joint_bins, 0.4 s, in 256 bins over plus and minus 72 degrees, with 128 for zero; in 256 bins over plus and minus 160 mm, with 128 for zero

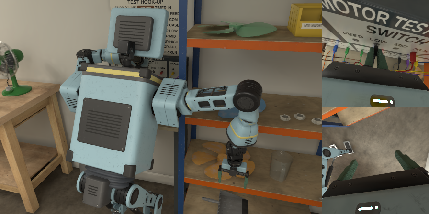R joints 50 115 -97 125 -126 19 -146, 103 -545 713, 0 -1 -100, 0 -100 1, 110. L joints 137 35 -94 107 65 -83 79, 605 152 1065, 67 7 -74, 9 -100 -1, 11. Torso joints 381. Base. Camera -914 -599 1611, 83 35 -44, 37 -93 -3

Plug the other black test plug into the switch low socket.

128 128 128 128 128 128 128 255 127 127 128 126 128 129 127 1 128 128 128 128
